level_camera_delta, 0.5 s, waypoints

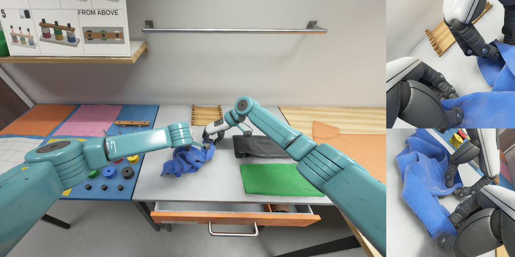R 87 515 424, 0 100 0, -99 0 10, 0, tips 16 41 123, 21 55 124, 4 57 124. L -23 519 404, 0 100 1, -2 1 -100, 7, tips 16 -39 121, 21 -59 123, 4 -63 124. Base. Head 0 45. Camera 1292, 0 71 71, 100 0 0

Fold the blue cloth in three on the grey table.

R500500500t501510496i499493498m500498499 L500504500500500500494t500492499i499508500m500506500 B500500500 E500500
